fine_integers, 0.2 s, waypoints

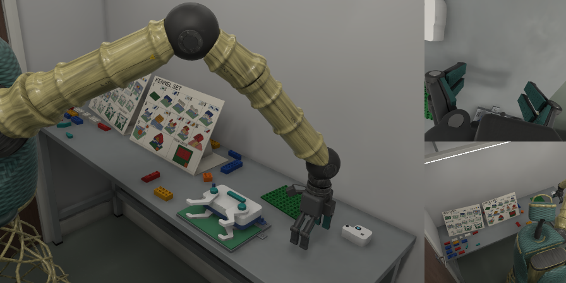R 716 -696 56, 0 1 -100, -99 -17 0, 112. Base. Camera -97 -1242 781, 57 70 -43, 79 -62 3
71554,-69563,5595,-24012,20212,72,11199,0,0,0

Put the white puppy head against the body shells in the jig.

71653,-69258,5754,-24055,20246,62,11200,2054,-3,-24
